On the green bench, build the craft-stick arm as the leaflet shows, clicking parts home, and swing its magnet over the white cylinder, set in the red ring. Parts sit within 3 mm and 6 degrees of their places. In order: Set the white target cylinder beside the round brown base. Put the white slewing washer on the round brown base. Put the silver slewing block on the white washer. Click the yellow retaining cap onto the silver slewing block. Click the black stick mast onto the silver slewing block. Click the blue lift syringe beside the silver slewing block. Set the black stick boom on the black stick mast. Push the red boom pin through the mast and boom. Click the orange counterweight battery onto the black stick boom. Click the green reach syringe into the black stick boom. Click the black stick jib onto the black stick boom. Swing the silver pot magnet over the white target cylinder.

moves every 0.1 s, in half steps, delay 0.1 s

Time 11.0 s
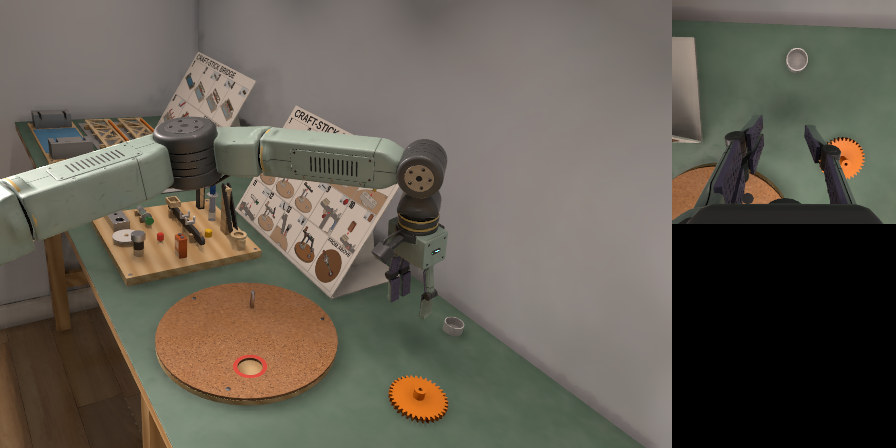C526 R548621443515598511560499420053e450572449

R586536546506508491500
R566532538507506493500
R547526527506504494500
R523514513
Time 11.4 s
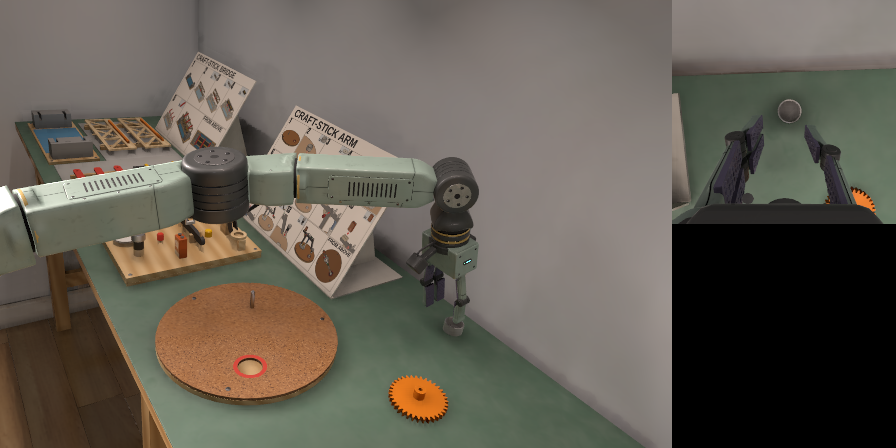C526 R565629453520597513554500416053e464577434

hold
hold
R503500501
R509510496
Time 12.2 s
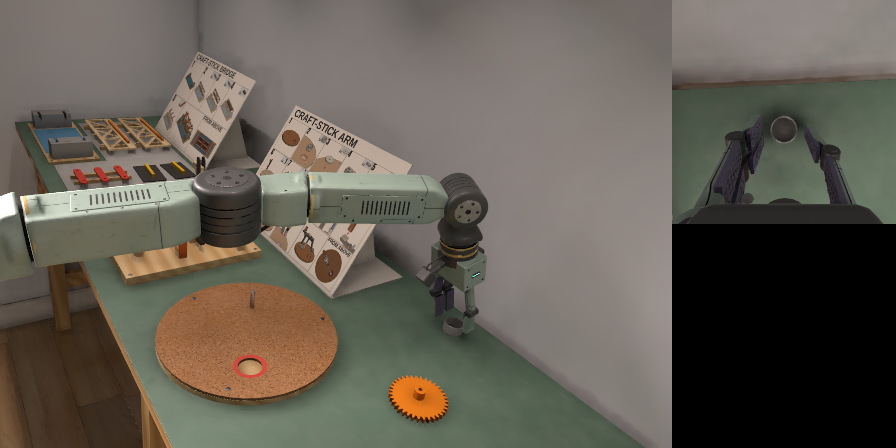C526 R570634453522597514554500416053e469581426

hold
hold
hold
R500500500500500500474
hold
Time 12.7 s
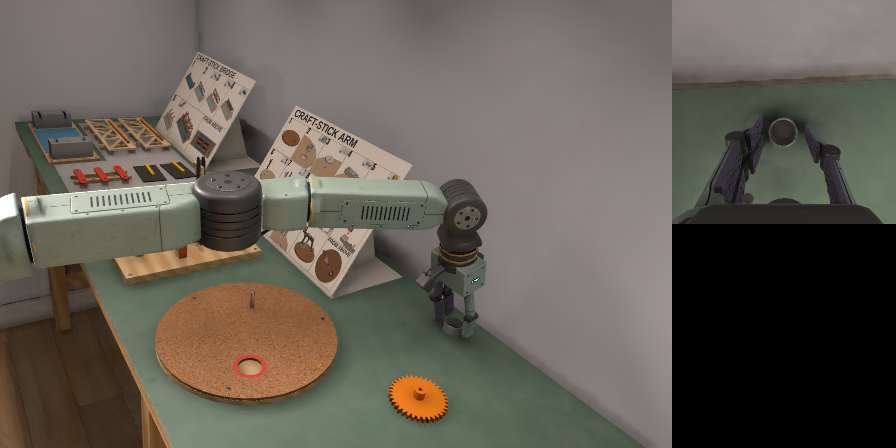C526 R571636453522597514554500416053e469582425

hold
hold
hold
hold
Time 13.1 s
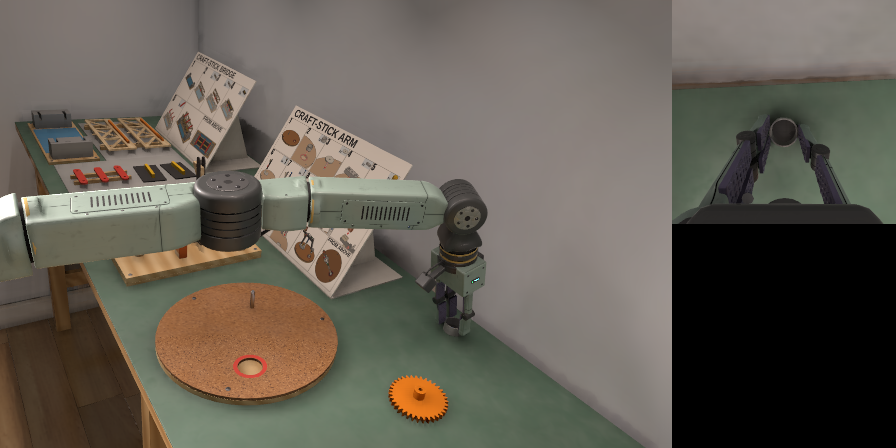C526 R571636453522597514554500416035e469582425

R500492500
R500478500
R500466500
R500464500
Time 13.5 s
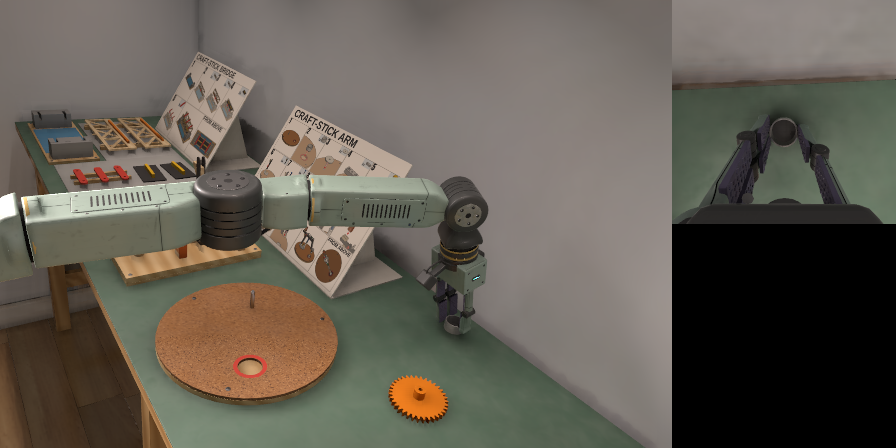C526 R571634453522597514554500416035e469581425

R500474500
hold
R500498500
R500500500
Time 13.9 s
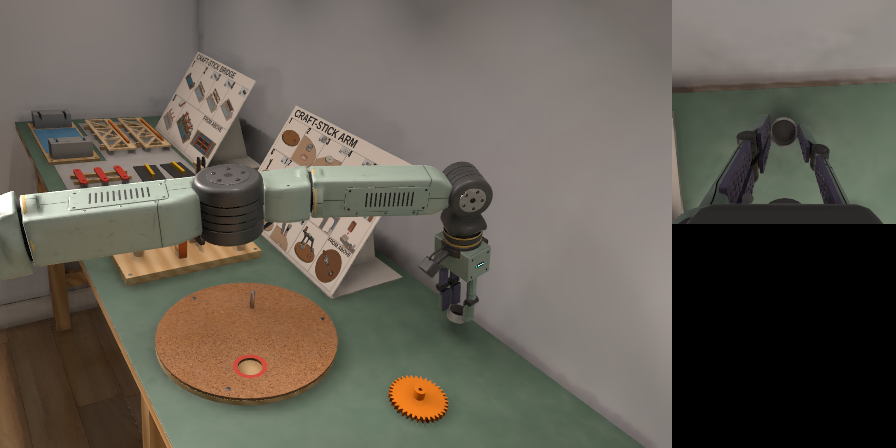C526 R571629453522597514554500416035e470578423

hold
R493494497
R476484489
R456474481
R435470471498498501500
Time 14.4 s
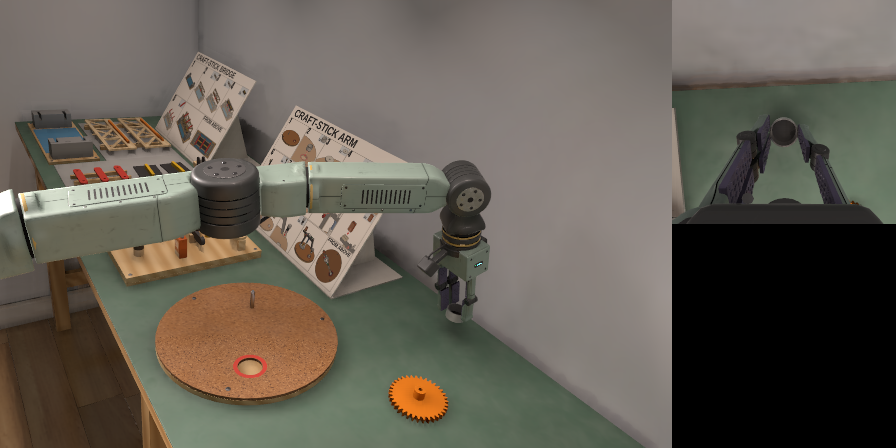C526 R569627452522596515554500416035e466577429

R422470463
R412472458498496501500
R402476454
R399482452497496502500e428484558
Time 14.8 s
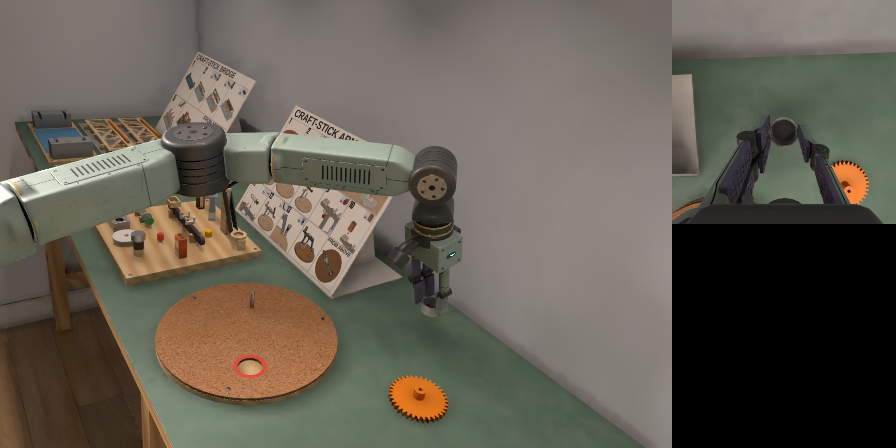C526 R553621445523596516556500417035e450571449

R395486450e428486550
R397492451498496504500e436488540
R399496452
R396498452499496503500
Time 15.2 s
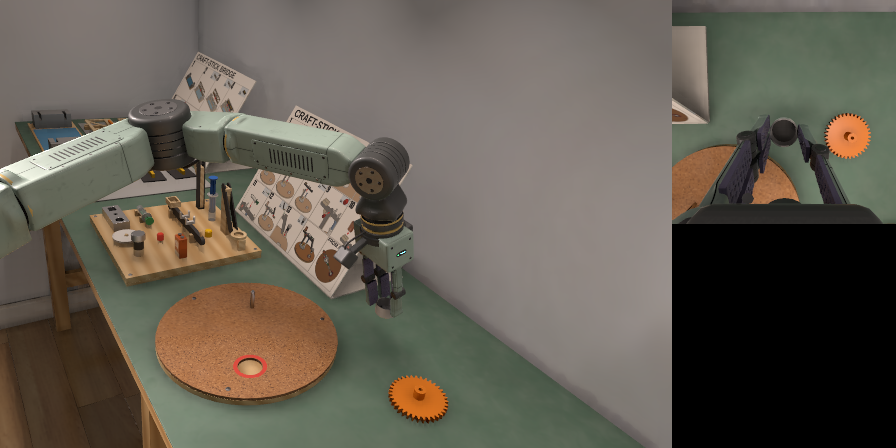C526 R531618435522596516558500418035e435568460

R396502452
R397506451498496501500
R397510451
R397514451498496504500
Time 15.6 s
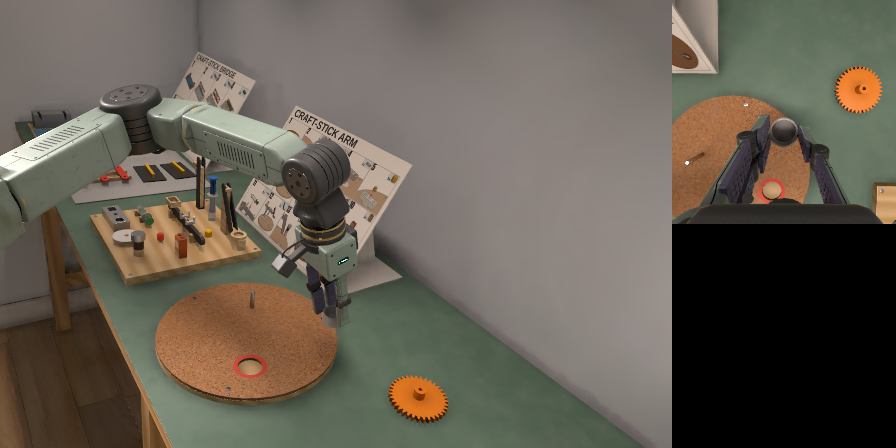C526 R509619425522596516560500420035e422565466

R400520451498496504500
R408528456499496503500
R422536463e474516512
R451538477e488520508
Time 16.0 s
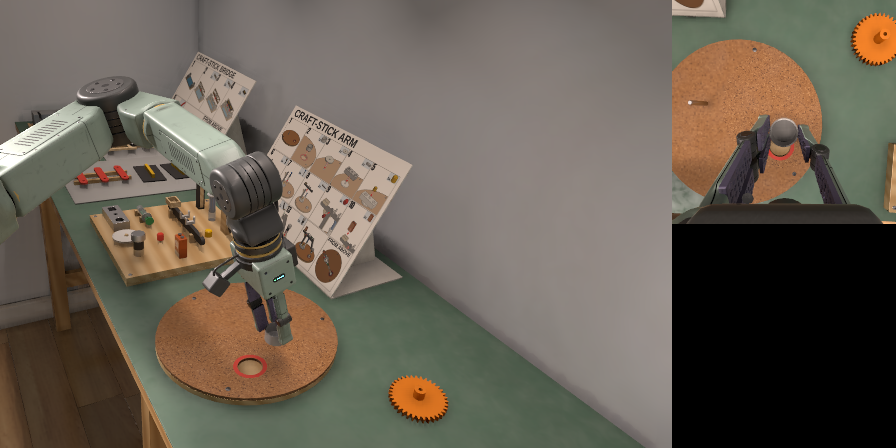C526 R488623415521596517562500421035e412564469

R478540488
R495524496498498501500
hold
R500500500
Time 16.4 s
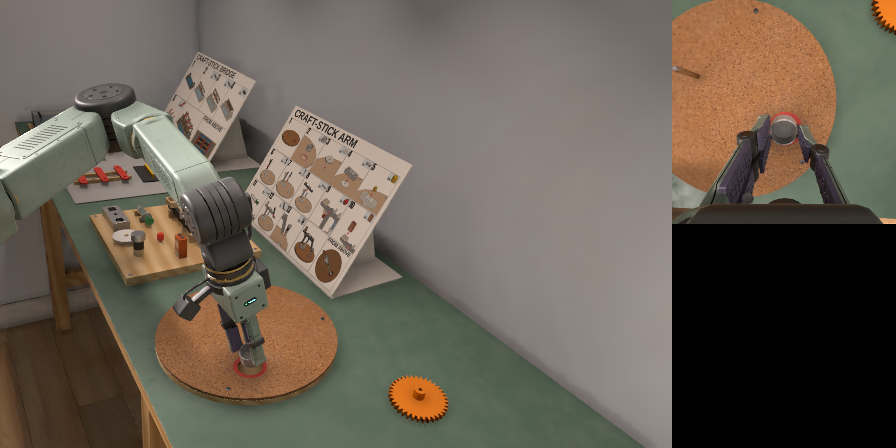C526 R482630411520597516562500422035e411568470

R500500500
hold
R500500500494500506500
R503498501487500513500
R503498501482500519500
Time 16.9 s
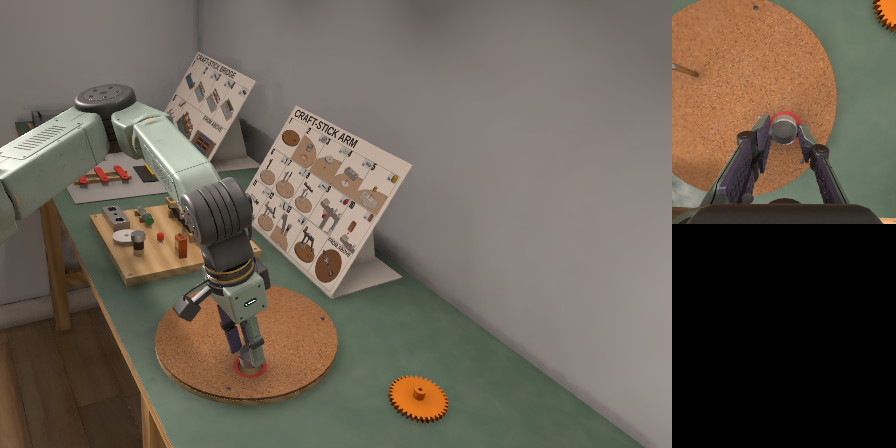C526 R482630411519597515563500422035e411568470

R503500501479500523500
R503504501484500520500
R503510501490498514500
R502508499
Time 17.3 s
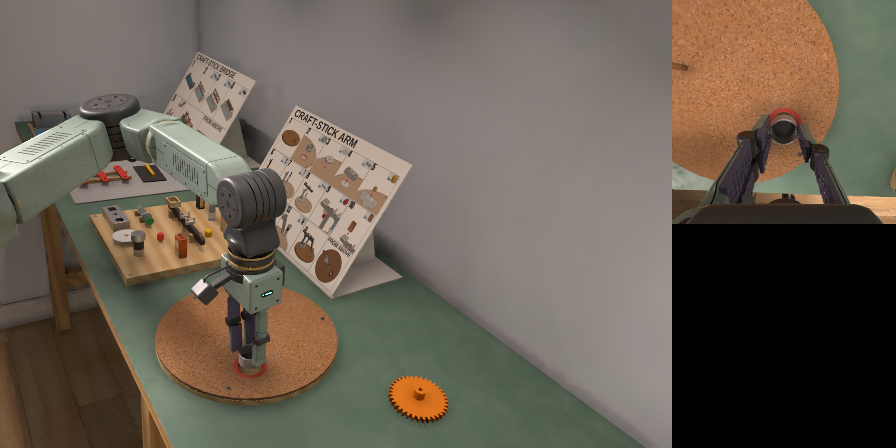C526 R482630412504600502563499422035e413572471

hold
hold
R500508500
R501516502
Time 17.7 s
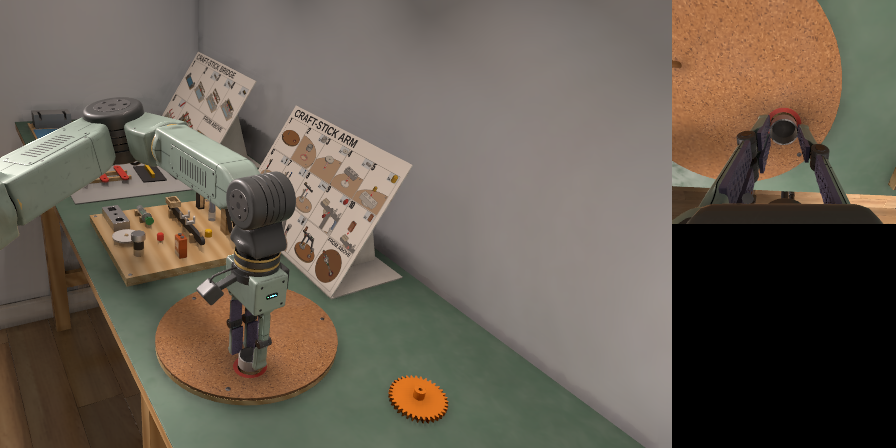C526 R482631411501600500563499423035e414573471

R500514500
hold
R500500500
hold
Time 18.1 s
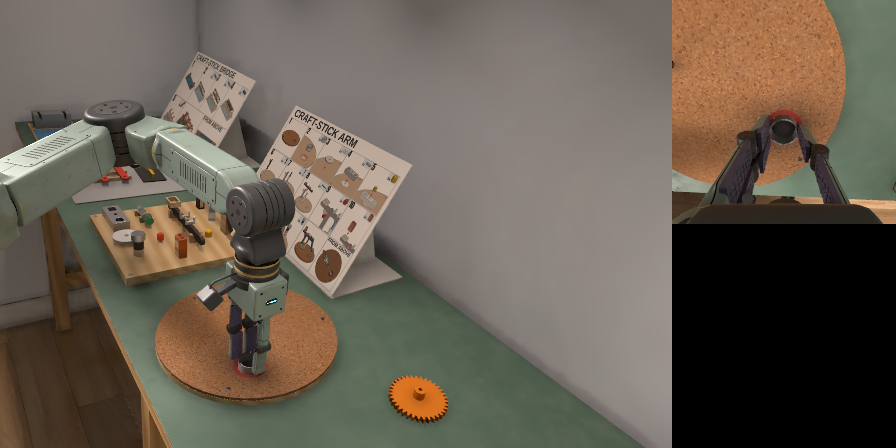C526 R482634411501600500563499423035e414574471

R500500500500500500515
R500500500
hold
hold
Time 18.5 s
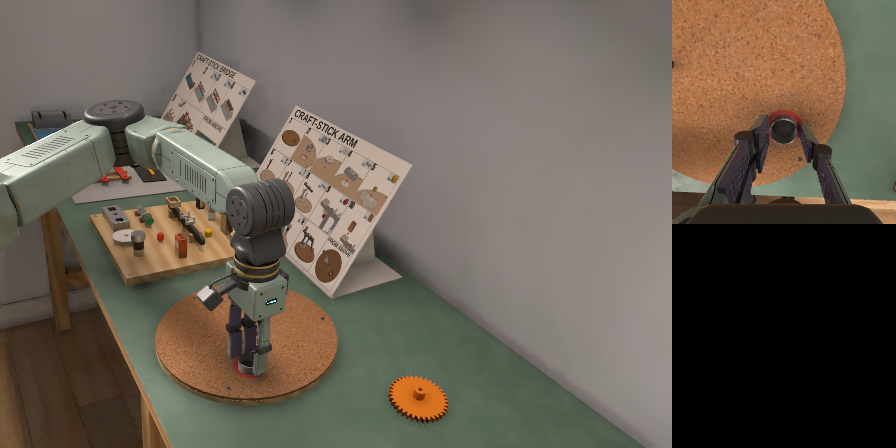C526 R482634411501600500563499423043e414574471

hold
hold
R496478505
R489456512500496500520
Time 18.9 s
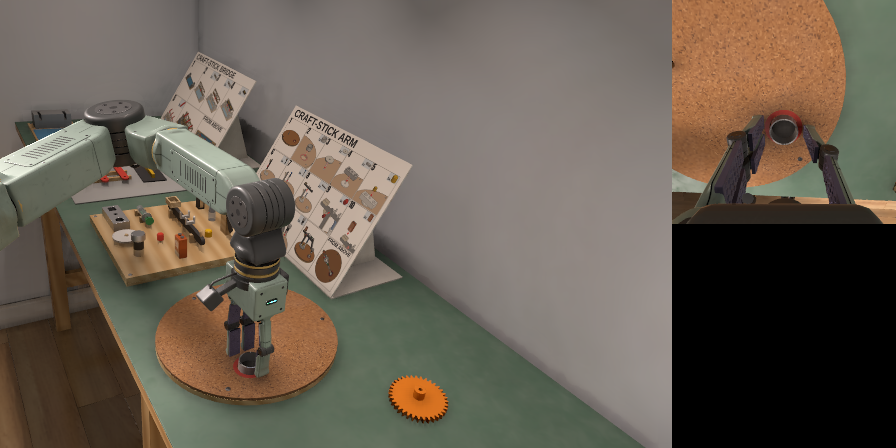C526 R482633411501600500563499423050e414574471

R471446532500490500500
R454448550498484501500
R439452567498478501500
R432460571500476500500
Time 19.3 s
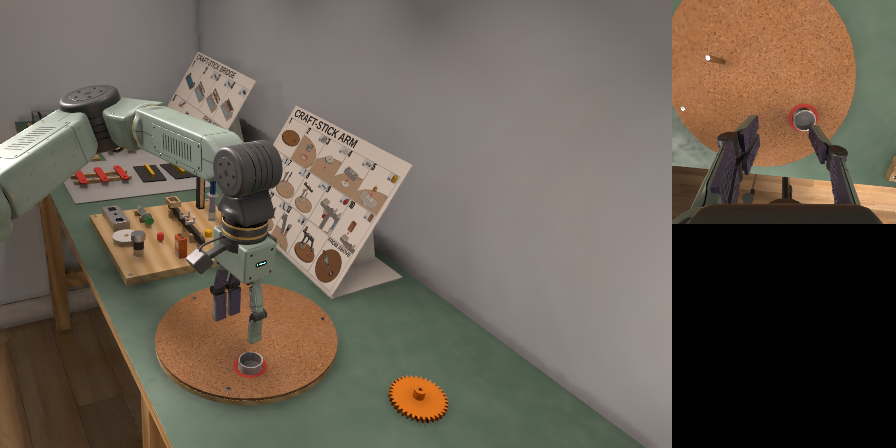C526 R475622420501600500570499429067e404569472

R431470573501476502500
R430476575499476503500
R428480579499474503500
R428484576501474502500
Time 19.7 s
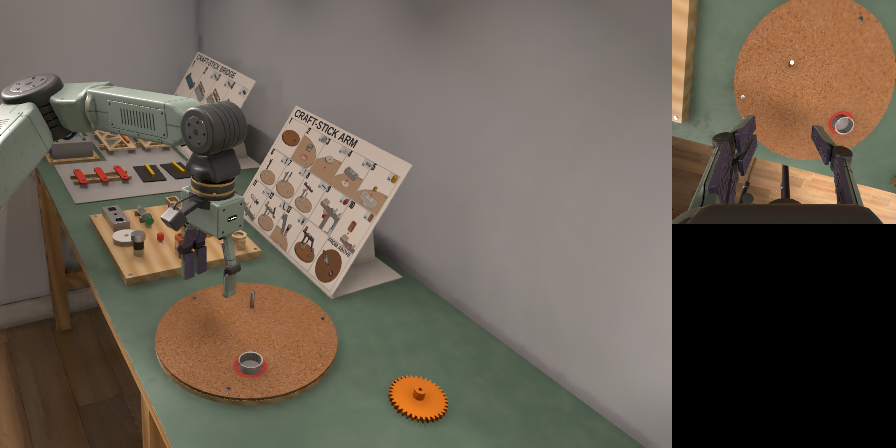C526 R460615436501600500582499443070e381568473

R429486578501474502500e392476471
R428488579501474502500e396470463
R426492580501474502500e405492465
R426496580500474500500e416512467
